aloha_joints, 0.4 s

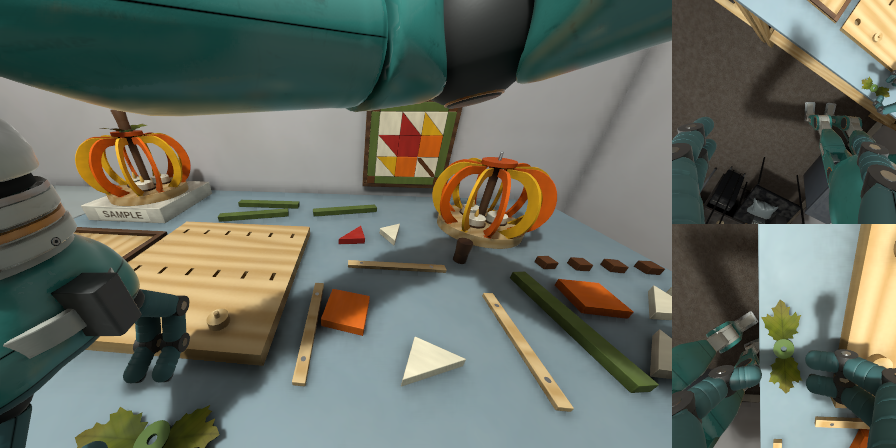R joints 84 20 -77 102 74 -88 123, 330 69 28, 0 0 -100, 91 -42 0, 37, tips 0 -28 130, 12 26 130, -12 26 130. L joints 107 110 -71 124 -61 101 -49, 299 371 316, 0 0 -100, 0 -100 0, 126, tips 0 75 145, 12 -74 147, -12 -74 147. Torso joints 476. Base. Head -25 29. Camera 190 -39 236, 79 -37 -48, -43 -90 0
[1.866, 1.920, -1.235, 2.161, -1.066, 1.765, -0.856, 1.00, 0.000, 0.075, 0.145, 0.012, -0.074, 0.147, -0.012, -0.074, 0.147, 1.464, 0.341, -1.341, 1.779, 1.296, -1.536, 2.151, 0.29, 0.000, -0.028, 0.130, 0.012, 0.026, 0.130, -0.012, 0.026, 0.130, 0.476, 0.000, 0.000, 0.000, -0.441, 0.499]

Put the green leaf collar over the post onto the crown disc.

[1.866, 1.920, -1.235, 2.161, -1.066, 1.765, -0.856, 1.00, 0.000, 0.075, 0.145, 0.012, -0.074, 0.147, -0.012, -0.074, 0.147, 1.435, 0.329, -1.367, 1.756, 1.260, -1.511, 2.138, 0.29, 0.000, -0.028, 0.130, 0.012, 0.026, 0.131, -0.012, 0.026, 0.131, 0.476, 0.000, 0.000, 0.000, -0.441, 0.499]
